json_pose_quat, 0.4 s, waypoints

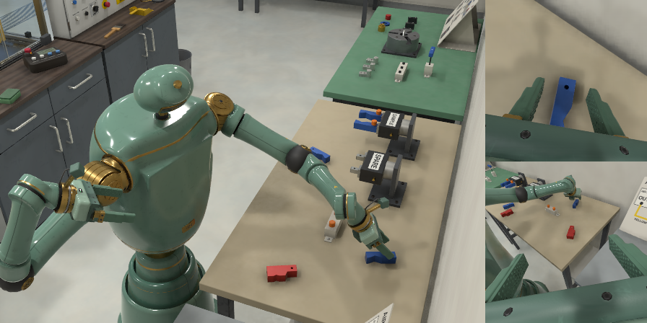R 283 -330 395, 45 78 -43, 89 -45 10, 110. L 712 267 55, 52 39 -76, 62 -79 1, 58. Base. Camera 1154 -963 1240, -51 64 -57, 79 62 -1
{"right": {"position": [0.283, -0.330, 0.395], "rotation": [0.241, -0.707, -0.463, -0.477], "gripper": 0.110}, "left": {"position": [0.712, 0.267, 0.055], "rotation": [0.107, -0.885, -0.309, -0.331], "gripper": 0.058}, "base": [0.000, 0.000, 0.000]}

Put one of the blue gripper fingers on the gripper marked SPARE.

{"left": {"position": [0.717, 0.267, 0.019], "rotation": [0.106, -0.886, -0.305, -0.332], "gripper": 0.054}}
